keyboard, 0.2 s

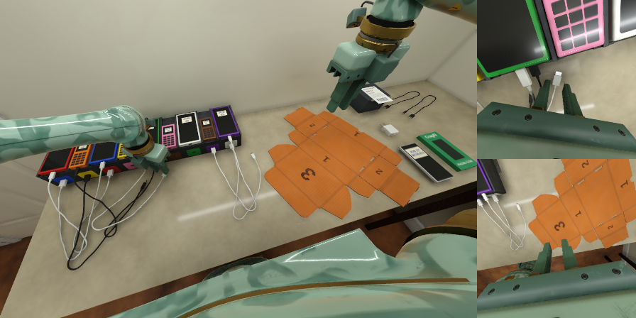R 230 233 309, 1 100 0, 96 -1 28, 21. L -263 466 274, 1 100 1, 97 0 -23, 25. Base. Camera 1266, 0 83 56, 100 0 0

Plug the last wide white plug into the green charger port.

L> a1 f13 s2
